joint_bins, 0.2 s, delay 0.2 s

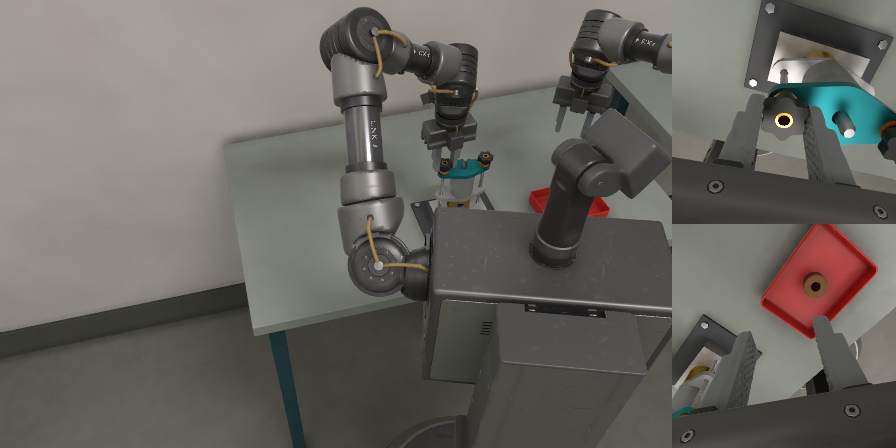R joints 125 7 -129 77 -64 42 -6, 600 -143 231, 0 0 -100, -29 -96 0, 46. L joints 132 14 -129 109 -52 30 -155, 494 142 197, 0 0 -100, 40 -92 0, 32. Torso joints 683. Base. Camera -578 223 1172, 66 11 -74, 12 -99 -4

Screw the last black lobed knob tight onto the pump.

128 128 128 128 128 128 128 106 128 128 128 128 128 128 128 106 128 128 128 128
